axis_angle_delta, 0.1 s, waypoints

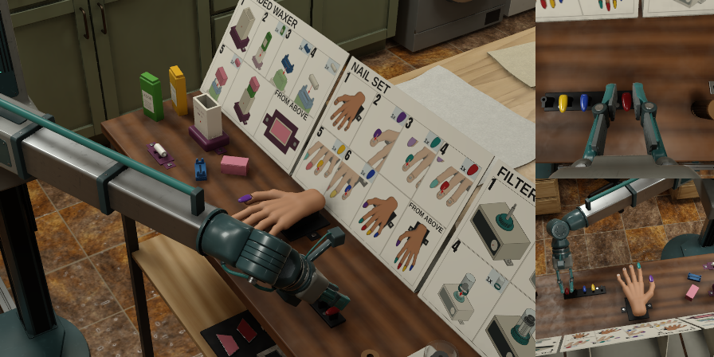R 795 491 61, -2 65 -76, 100 2 0, 21. Camera 1628 -145 1145, -68 40 -62, 52 86 -1

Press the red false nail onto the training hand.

position: 0.1 0.0 -1.6; rotation: -0.02 -0.74 -0.67 0.3
